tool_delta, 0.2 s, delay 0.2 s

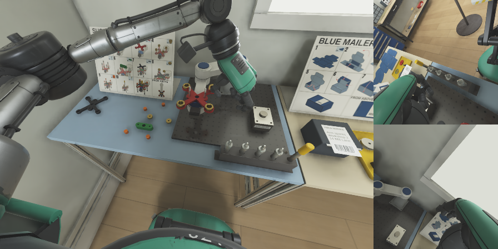R 289 -17 289, 1 100 0, 19 0 98, 96, tips 15 -12 123, 21 106 124, 4 106 125, -13 107 122, -28 104 102. L 111 283 292, -3 98 20, -76 -15 63, 33, tips 16 -14 111, 16 -80 111, 6 -43 74, -10 -40 66, -22 -39 60. Base. Head 11 45. Camera 481, -2 80 60, 100 3 0

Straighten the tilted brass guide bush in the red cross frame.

R500500500 L451563493484480454498t500499497i500503497m499500500r500499500l500500500 B500500500
